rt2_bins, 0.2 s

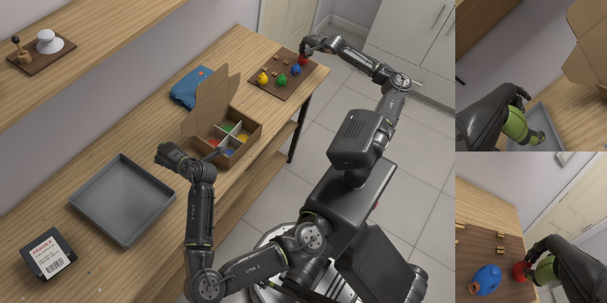R 505 -613 870, 21 -12 -97, 84 -48 25, 13, tips 15 33 125, 23 60 126, 7 62 125, -10 40 66, -21 39 59. L 528 253 999, 41 -4 -91, -90 11 -42, 49, tips 15 -3 124, 15 -90 125, 6 -43 74, -10 -40 66, -22 -39 60. Base. Camera -9 693 2015, 33 -47 -82, -80 -61 3

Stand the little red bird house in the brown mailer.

0 128 128 128 128 128 128 246 128 130 128 128 126 129 128 126 128 128 128 128 128 128 128 128 128 128 128 128 128 126 128 128 128 128 128 128 128 128 128 128 128 128 128 128 128 128 128 128
